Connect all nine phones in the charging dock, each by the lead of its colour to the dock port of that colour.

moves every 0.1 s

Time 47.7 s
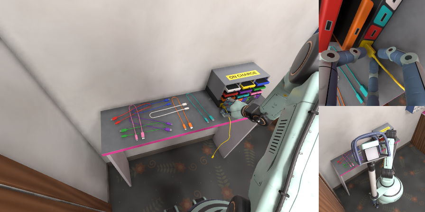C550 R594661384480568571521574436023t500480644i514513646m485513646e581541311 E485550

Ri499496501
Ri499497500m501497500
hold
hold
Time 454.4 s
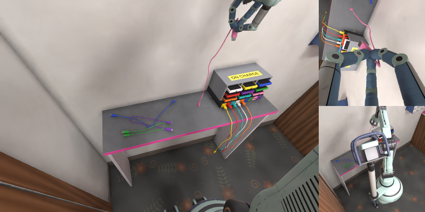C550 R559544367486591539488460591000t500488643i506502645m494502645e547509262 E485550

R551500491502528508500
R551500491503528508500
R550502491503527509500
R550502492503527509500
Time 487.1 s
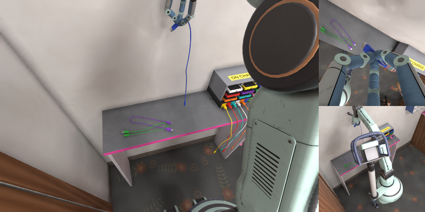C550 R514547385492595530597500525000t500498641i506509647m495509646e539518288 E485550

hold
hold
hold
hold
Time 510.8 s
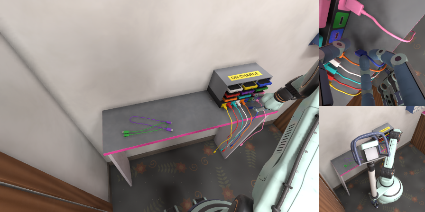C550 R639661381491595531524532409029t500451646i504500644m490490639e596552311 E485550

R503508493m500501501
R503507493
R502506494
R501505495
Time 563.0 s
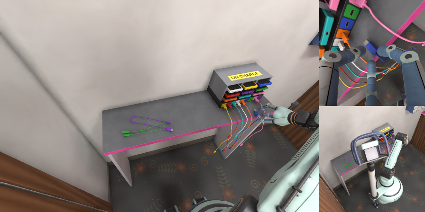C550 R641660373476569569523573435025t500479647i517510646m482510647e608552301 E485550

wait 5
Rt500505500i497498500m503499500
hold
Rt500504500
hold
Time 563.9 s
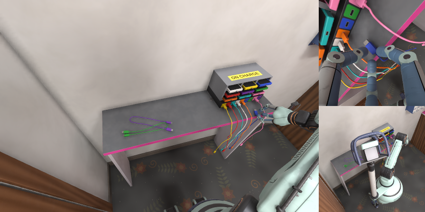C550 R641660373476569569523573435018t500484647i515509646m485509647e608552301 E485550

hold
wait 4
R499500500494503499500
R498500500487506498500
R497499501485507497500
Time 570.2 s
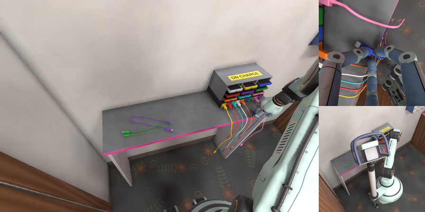C550 R639664375497598520509520403017t500486646i515509646m485509647e594551311 E485550

R499499508487500498500t500506499
R500500508490500498500t500502501
R500500508493500499500t500496502
R500501507t500489504
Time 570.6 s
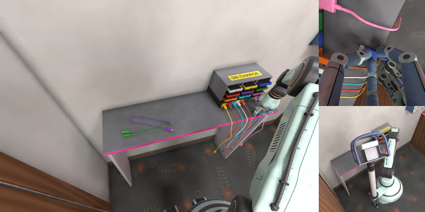C550 R639664378500600507509507401014t500490645i515509646m485509647e593556316 E485550

R499502505t500484504
Rt500481504
Rt500490502
Rt500503499
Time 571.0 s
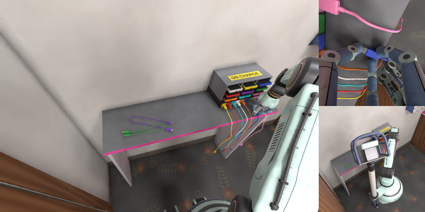C550 R639664379500600507509507401025t500473649i515509646m485509647e593558316 E485550

Rt500510498
Rt500510498
Rt500507498
hold
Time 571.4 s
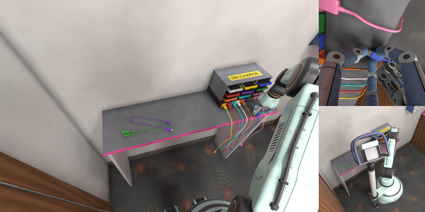C550 R639664379499600507509507401018t500484647i515509646m485509647e593558317 E485550

hold
hold
hold
hold
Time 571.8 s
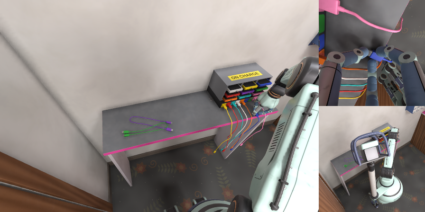C550 R639664379499600507509507401018t500485646i515509646m485509647e593558317 E485550

hold
hold
hold
R500498500
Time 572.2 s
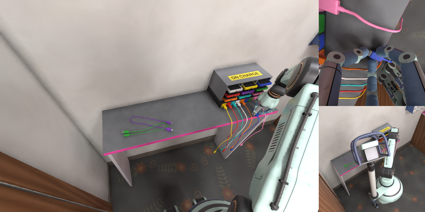C550 R639664379499600507509507401018t500485646i515509646m485509647e593558317 E485550

R500497500
R500497500
R500497499
R500497499
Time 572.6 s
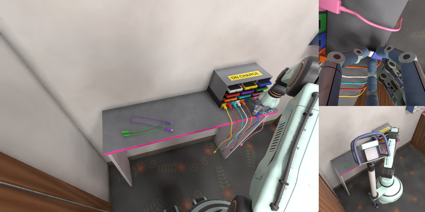C550 R639663379499600507509507401017t500485646i515509646m485509647e593557316 E485550

R500497499
R501497499
R501497499
R500498500
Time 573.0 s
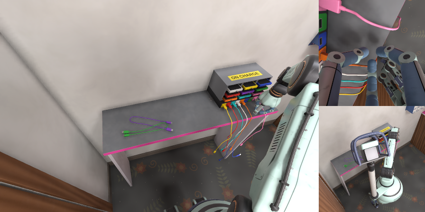C550 R639661379499600507509507401017t500485646i515509646m485509647e593556316 E485550

R500498500
R500496501
R500495501
R500494500
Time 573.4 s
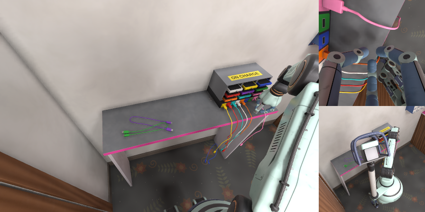C550 R639660379500600507509507401017t500485646i515509646m485509647e593555315 E485550

R500493500
hold
hold
R500500500
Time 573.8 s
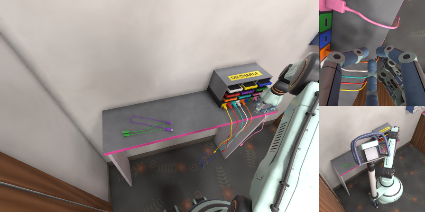C550 R639658379499600507509507401017t500485646i515509646m485509647e592554315 E485550

hold
Rt500494500i505503500m496502500
hold
Rm496502500
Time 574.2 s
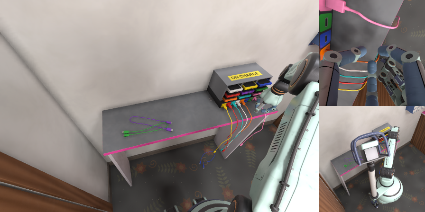C550 R639658379499600507509507401026t500480646i519511646m482511647e592554315 E485550

hold
hold
hold
hold
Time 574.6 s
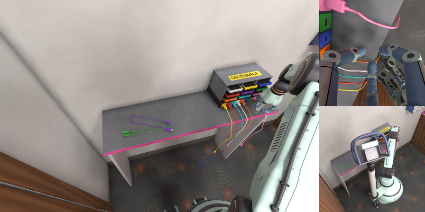C550 R639658379499600507509507401028t500479646i520512646m480512647e592554315 E485550

hold
hold
hold
Rt500506500i497498500m503498500
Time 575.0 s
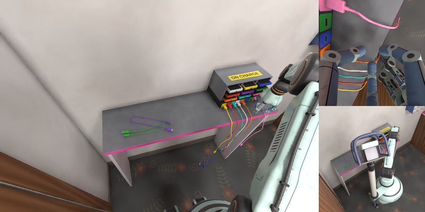C550 R639658379499600507509507401028t500479646i520511646m480511647e592554315 E485550

hold
hold
hold
hold
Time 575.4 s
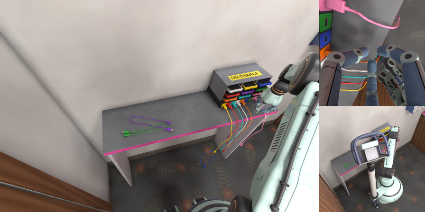C550 R639658379499600507509507401020t500485646i517510646m483510647e592554315 E485550

hold
hold
hold
hold
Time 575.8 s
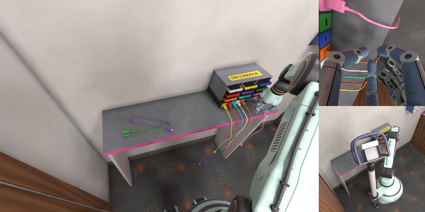C550 R639658379499600507509507401020t500485646i517510646m483510647e592554315 E485550

hold
hold
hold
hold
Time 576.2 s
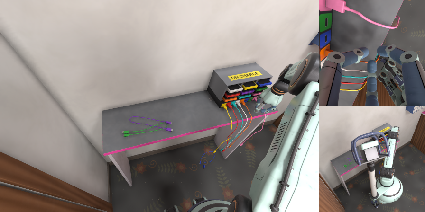C550 R639658379499600507509507401020t500485646i517510646m483510647e592554315 E485550

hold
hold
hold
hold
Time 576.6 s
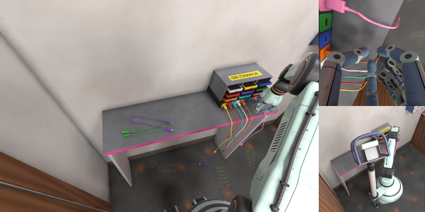C550 R639658379499600507509507401020t500485646i517510646m483510647e592554315 E485550

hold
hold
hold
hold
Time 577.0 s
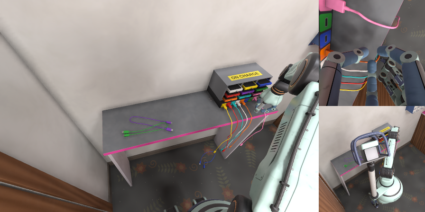C550 R639658379499600507509507401020t500485646i517510646m483510647e592554315 E485550

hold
R502492492
R503484482500498500500
R498479475500490500500
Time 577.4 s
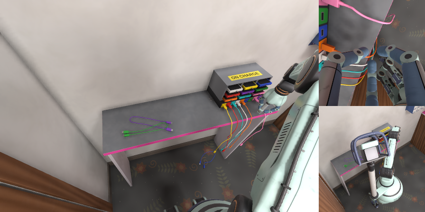C550 R640654374499600507512507401020t500485646i517510646m483510647e592550312 E485550

R490479473499480499500
R482483477498472499500
R476490482498469500500
R474494486498467500500
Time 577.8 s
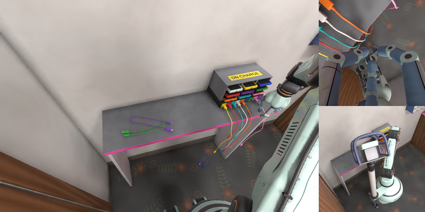C550 R631647364498600505552505415020t500485646i517510646m483510647e586539306 E485550

R475495488498466500500
R477496489498467500500
R478496490499467500500
R479496490499467500500
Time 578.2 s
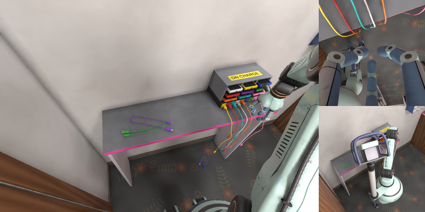C550 R621646359498600502587503451020t500485646i517510646m483510647e580533303 E485550

R479496490499467500500
R480496490500467500500
R480496491500467500500
R480496490499467501500
